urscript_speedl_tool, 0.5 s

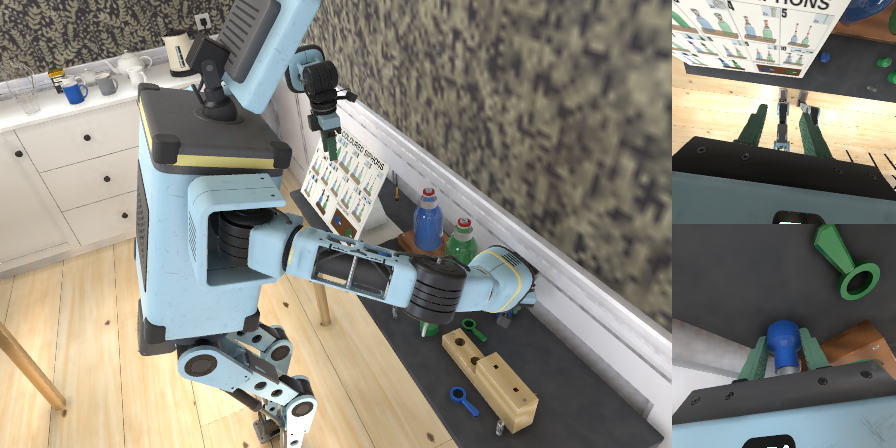R 325 918 795, 7 93 36, -98 0 19, 43. L -83 611 1128, 0 100 0, 31 0 -95, 46. Base. Camera 941, -7 61 79, 99 11 0

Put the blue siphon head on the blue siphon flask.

speedl(in_tool([-0.057, 0.037, -0.146, -0.20, 0.00, -0.52]), a=5) # right
rq_move(178) # right
speedl(in_tool([0.014, 0.129, 0.067, 0.02, 0.39, -0.10]), a=5) # left
rq_move(57) # left
set_base([0.000, 0.000, 0.000])
